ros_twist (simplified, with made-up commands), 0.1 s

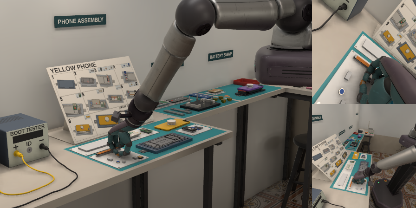R 583 74 4, 0 0 -100, 89 -45 0, 1, tips 18 34 106, 19 57 108, 7 43 68, -10 40 60, -21 40 54. Camera 58 1382 525, 28 -93 -24, -96 -29 0

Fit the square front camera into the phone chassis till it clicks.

twist: {linear: {x: 0.002, y: -0.004, z: 0.005}, angular: {x: 0.00, y: 0.00, z: 0.00}}
gripper: {position: 0.000}
thumb: {thumb_x: 0.000, thumb_y: 0.000, thumb_z: 0.000}
index: {index_x: 0.000, index_y: 0.000, index_z: 0.000}
middle: {middle_x: 0.000, middle_y: 0.010, middle_z: -0.006}
ring: {ring_x: 0.000, ring_y: 0.000, ring_z: 0.000}
little: {little_x: 0.000, little_y: 0.000, little_z: 0.000}
